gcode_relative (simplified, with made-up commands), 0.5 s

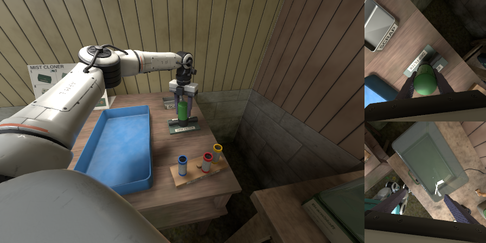R 331 -386 1184, 0 0 -100, 0 -100 0, 128. L 593 360 947, 0 0 -100, 15 -99 0, 54. Base. Head 35 38. Camera 139 49 1320, 64 45 -62, 57 -82 0

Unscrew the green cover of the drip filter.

T2 G91 G1 X0.0 Y0.0 Z4.6 A0.0 B0.0 C18.0 S44.4
